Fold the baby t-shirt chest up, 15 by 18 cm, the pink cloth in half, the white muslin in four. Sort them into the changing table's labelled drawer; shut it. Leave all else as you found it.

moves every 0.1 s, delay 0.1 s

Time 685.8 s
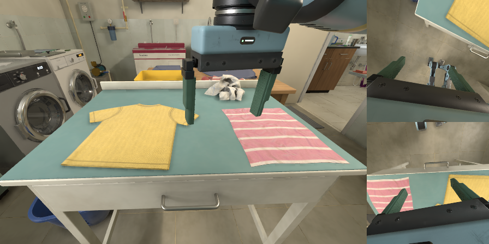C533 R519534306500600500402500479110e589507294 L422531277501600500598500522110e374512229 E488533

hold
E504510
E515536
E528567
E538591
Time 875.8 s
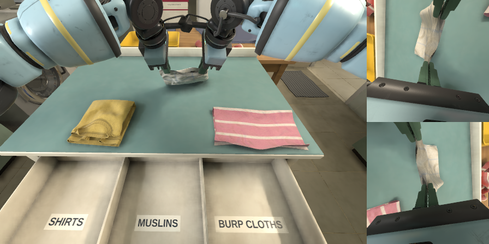C548 R516564364483589543500456590004e585526293 L486563364514589543500544410002e419531294 E500548

R498480485499500500500 L498481485499500500500
R498481485 L497481485
R498482484499500500500 L497482485498500500500
R498483484498500500500 L498483484
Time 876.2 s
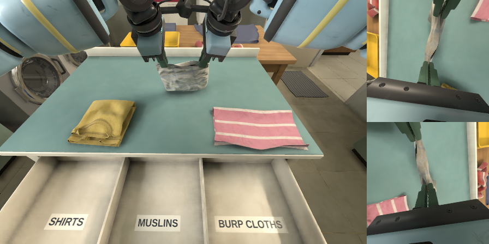C548 R515555358483589542500457590004e586522292 L485554358514589543500543410002e416527293 E500548

R498485485 L498485484
R498487486499500500500e502489496 L498487486499499500500
R498489487 L498489488
R498491489499500500500 L498491489499500500500
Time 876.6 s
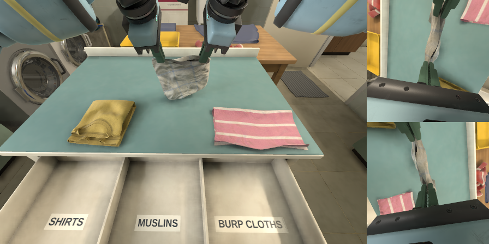C548 R514548351483590541500459591004e587517290 L484547351514590541501542409002e414523291 E500548

R499495493 L499495494
hold
L500500500
hold
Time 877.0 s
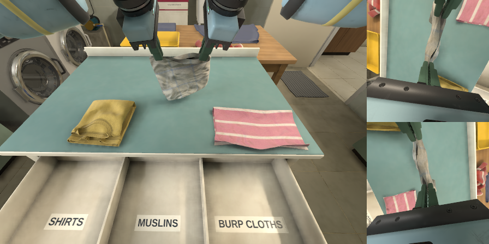C548 R514545348483590540500459591004e588515289 L484545348514590540501541409002e413522291 E500548

hold
hold
B494502500
B483506500
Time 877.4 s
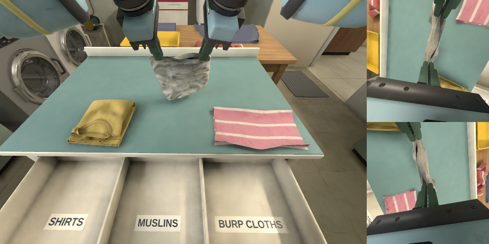C548 R514545348483590540500459591004e588515289 L484545348514590540501541409002e413522291 E500548

B469510500
B458514501
B449517501
B444518500
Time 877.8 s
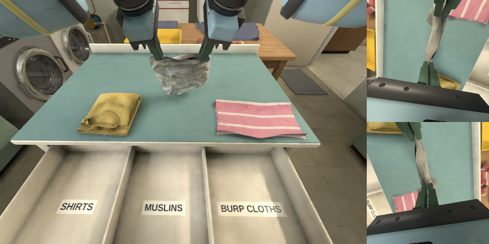C548 R514546348482590540500460591004e586515286 L483545348514590540500541409002e412522287 E500548

B444518500
B448517501
B455515501
B465511500
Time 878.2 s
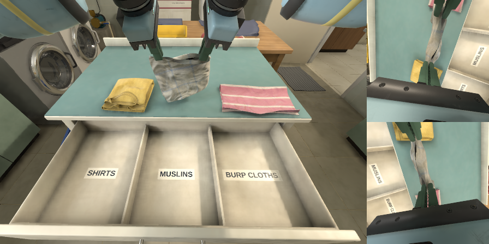C548 R514545348483590540500459591004e588515290 L484545348514590541501541409002e413522291 E500548

B478507500
B491503500
hold
hold
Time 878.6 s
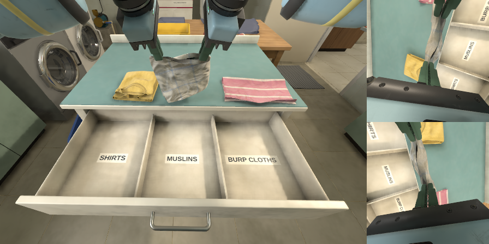C548 R514545348483590540500459591004e588515290 L484545348514590541501541409002e413522291 E500548

hold
hold
hold
hold
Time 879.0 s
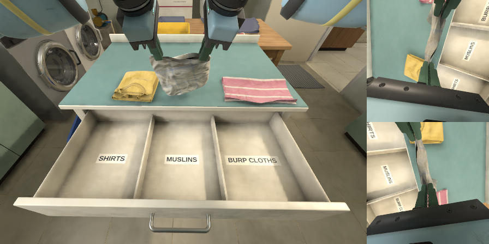C548 R514545348483590540500459591004e588515289 L483545348514590540501541409002e413522291 E500548

hold
hold
hold
R500500499 L500500499
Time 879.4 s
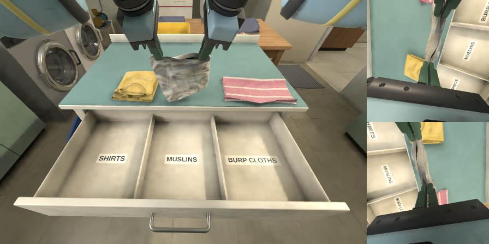C548 R514545348483590540500459591004e588515289 L483545348514590540500541409002e413522291 E500548

R500503494499500500500 L500503494499500500500
R501505489498500500500 L501505489498500500500
R501507485498500500500 L501507485498500500500
R501509484497500500500 L501509483497500500500
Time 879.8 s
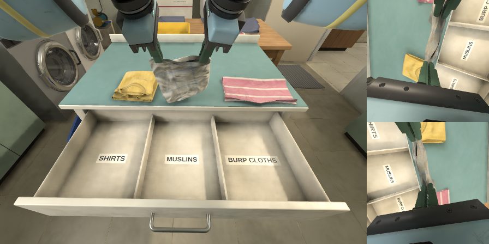C548 R514547345483591539500461592004e589516289 L484546345514591539501540408002e412522290 E500548

R501512485496500500500 L500511485496500500500
R500514487496500500500 L500513488496500500500
R500515491497500500500 L500515491497501501500
R500516495498500500500 L500517494498500501500
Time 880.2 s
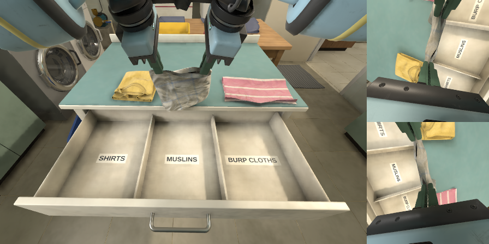C548 R514552339482592534500465594004e591518289 L484551339514593535501535406002e410525290 E500548

R500518497498500500500 L500518497498500500500
R500520498498500500500 L500519498498500500500
R500521498498500500500 L500521498498500500500
R500521498498500500500 L500521498498500500500e497508500
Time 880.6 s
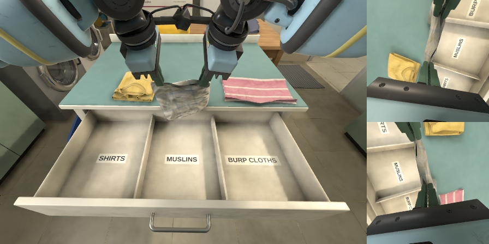C548 R514559337482593531500468595004e593522289 L484559337514594532500532405002e409529291 E500548

R501522499498500500500 L500522498498500500500e497509500
R501521499 L500521498e497510500
R500521499499500500500 L500521499499500500500e497511500
R500520499499500500500 L500520500498500500500e498510500
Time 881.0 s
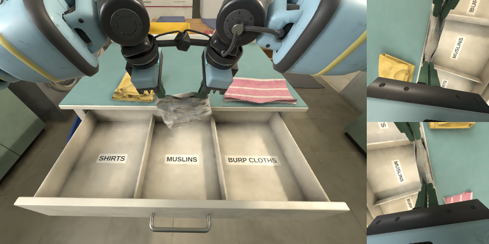C548 R514569336482594529500471596004e594526290 L484568336514595529500530405002e408533291 E500548

R500518500498500500500 L500518500
R500514500 L500515499499500500500
R500509499 L500509499
hold
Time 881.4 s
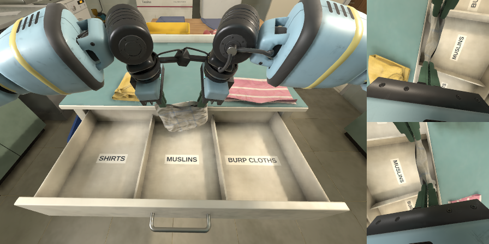C548 R514577336482595527500473596004e594530291 L484576336514595527500528404002e407538291 E500548

hold
hold
hold
hold
